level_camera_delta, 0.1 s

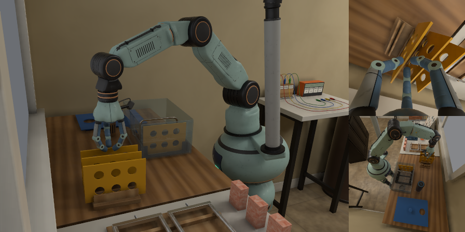R -187 407 861, 0 100 0, 35 0 -94, 18, tips 0 -17 147, 15 9 147, -15 9 146. Base. Camera 553, 1 33 94, 100 -4 0

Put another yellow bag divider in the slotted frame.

R500513500500500500491t500506499i495497499m504498500 B500500500
